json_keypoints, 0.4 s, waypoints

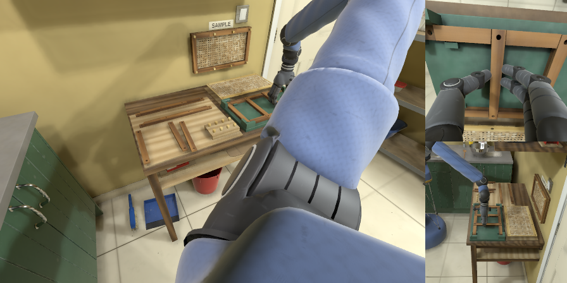R 187 -1070 46, 1 1 -100, 60 80 1, 19, tips 0 -21 176, 15 20 177, -15 20 177. Base. Head -63 42. Camera 89 -85 582, 34 -66 -67, -89 -45 0
{"arm": {"points": [185.6, -1070.6, 165.6, 175.1, -1085.5, 45.4, 198.2, -1054.4, 45.7], "thumb": [0.0, -21.2, 175.8], "index": [15.2, 20.0, 177.2], "middle": [-15.2, 20.0, 177.5]}, "base": [0.0, 0.0, 0.000], "head": [-1.098, 0.729]}

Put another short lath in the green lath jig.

{"arm": {"points": [185.6, -1070.7, 161.6, 179.5, -1080.0, 41.5, 193.8, -1060.7, 41.7], "thumb": [0.0, -11.7, 172.4], "index": [15.2, 12.9, 174.5], "middle": [-15.2, 11.9, 174.7]}}
